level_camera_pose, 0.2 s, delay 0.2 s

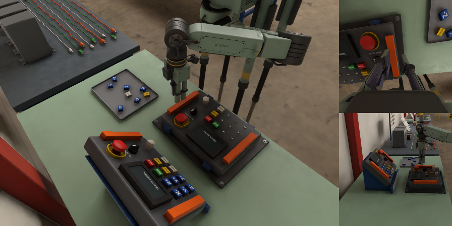R 9 602 585, 0 100 0, -53 0 85, 27. Base. Camera 716, -3 77 63, 100 3 0
R502650396500600500447500585027 B500500500

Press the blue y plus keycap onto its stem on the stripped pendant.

R477650413500600501469499595027
